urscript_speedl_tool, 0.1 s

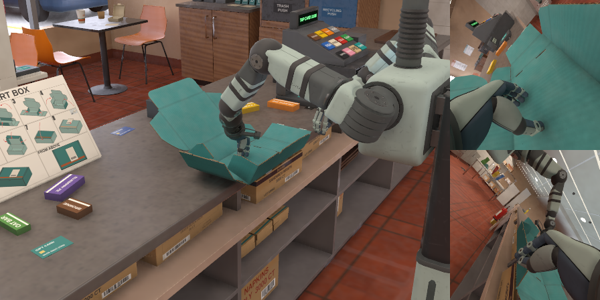R 318 642 1650, -32 89 -32, -64 -45 -62, 0, tips 11 37 103, 19 41 105, 3 43 106, -11 42 103. L 47 700 1578, -1 100 1, -30 0 -95, 53, tips 13 -7 105, 18 -73 105, 3 -70 105, -10 -71 102. Base. Camera 1654, -1 39 92, 100 2 0

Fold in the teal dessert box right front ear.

speedl(in_tool([0.001, -0.005, 0.129, -0.01, -0.04, 0.07]), a=5) # right
rq_move(255) # right
set_thumb([0.000, 0.000, 0.000]) # right
set_index([0.010, 0.006, -0.001]) # right
set_middle([0.000, 0.000, 0.000]) # right
set_ring([0.000, 0.000, 0.000]) # right
speedl(in_tool([0.000, 0.000, 0.000, 0.00, 0.00, 0.00]), a=5) # left
rq_move(191) # left
set_thumb([0.009, -0.089, -0.023]) # left
set_index([-0.001, 0.051, -0.010]) # left
set_middle([-0.001, 0.020, -0.001]) # left
set_ring([0.000, 0.000, 0.000]) # left
set_base([0.000, 0.000, 0.00])
